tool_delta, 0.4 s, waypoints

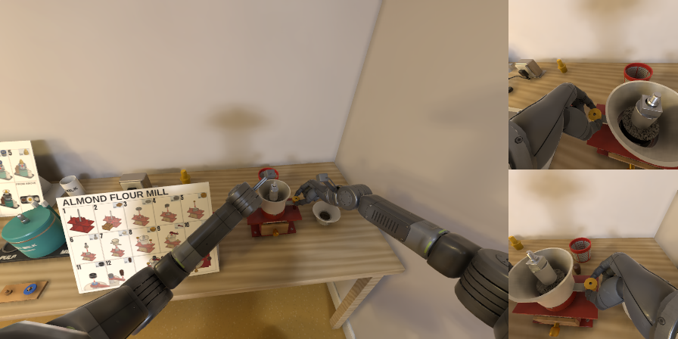R 155 567 524, -63 77 8, 12 0 99, 9, tips 14 31 123, 16 67 125, 7 43 66, -9 40 59, -21 41 53. L -16 566 506, 33 91 26, 63 0 -78, 9, tips 16 -32 123, 16 -67 125, 7 -44 66, -10 -40 59, -21 -40 54. Base. Camera 693, 0 63 78, 100 0 0

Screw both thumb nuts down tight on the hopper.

R500499500478500527491t507538480i508458477m500501496r499502497l500501497 L500499499489500525491t503462480i507540479m500499497r500499498l500499498 B500500500
